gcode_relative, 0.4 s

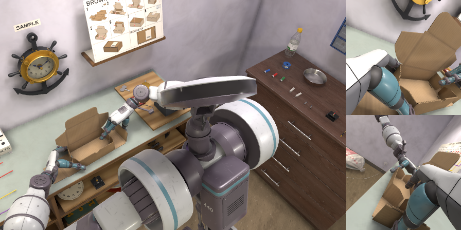R 612 -25 46, -2 40 -92, -3 92 40, 78, tips 21 -9 153, 21 123 155, 8 54 93. L 607 185 30, -2 -88 -47, -100 3 0, 119, tips 21 15 151, 30 -132 153, 6 -122 154. Base. Camera -292 508 1367, 47 -49 -74, -63 -77 11

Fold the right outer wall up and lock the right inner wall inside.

T1 G91 G1 X-0.4 Y12.6 Z22.7 A5.0 B-0.1 C0.1 S67.5
T1 M100 (thumb) -0.3 2.3 0.1
T2 G91 G1 X0.0 Y0.0 Z0.0 A0.0 B0.0 C0.0 S108.1
